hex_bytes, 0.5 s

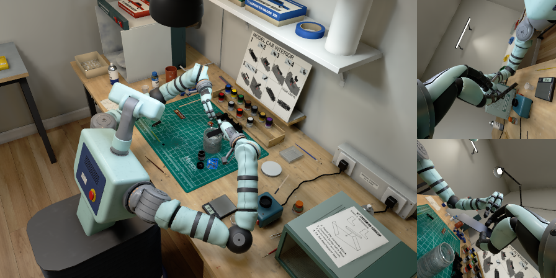R 77 850 1030, -20 65 74, -40 -74 54, 8, tips 15 24 90, 15 53 92, 5 37 56. L 43 810 1062, 42 76 -49, 5 52 85, 17, tips 12 -25 104, 20 -54 105, 6 -54 105. Base. Camera 1889, 2 66 75, 100 -3 0

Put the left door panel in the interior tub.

800800800800800800F0780080080080080080080080080086A7B78388617EB899CBA800800800800800800800800800800800800
